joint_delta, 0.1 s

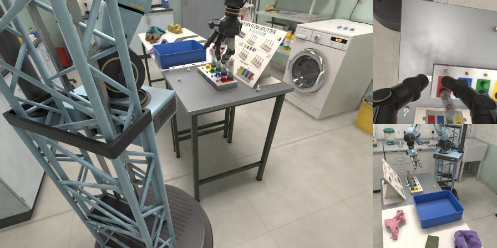R joints 40 23 23 114 -1 52 -63, 578 -159 984, -7 17 -98, 70 71 7, 21, tips 0 -23 175, 30 121 160, 0 21 178, -30 124 158. Torso joints 466. Base. Camera -334 -398 1290, 72 35 -60, 40 -91 -5

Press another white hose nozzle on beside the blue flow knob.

R531465461527556486591499t500500500i500504496m500500499r500501499 B500500500
